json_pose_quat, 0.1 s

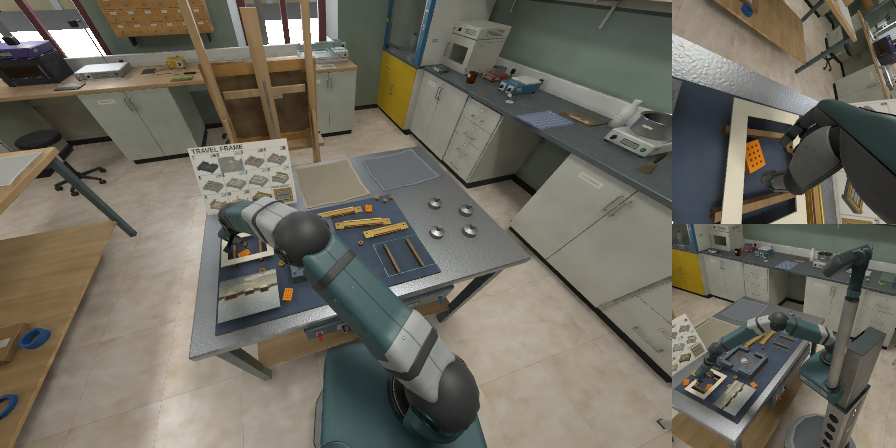R 509 549 81, 12 -21 -97, 36 92 -15, 25, tips 15 19 124, 15 75 125, 7 44 74. Base. Head 1 49. Camera 18 175 779, 65 1 -76, 2 -100 0
{"arm": {"position": [0.509, 0.549, 0.081], "rotation": [0.080, 0.178, 0.976, -0.094], "gripper": 0.025, "thumb": [0.015, 0.019, 0.124], "index": [0.015, 0.075, 0.125], "middle": [0.007, 0.044, 0.074]}, "base": [0.000, 0.000, 0.000], "head": [0.019, 0.859]}

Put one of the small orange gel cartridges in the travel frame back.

{"arm": {"position": [0.516, 0.552, 0.079], "rotation": [0.018, 0.307, 0.951, -0.036]}}
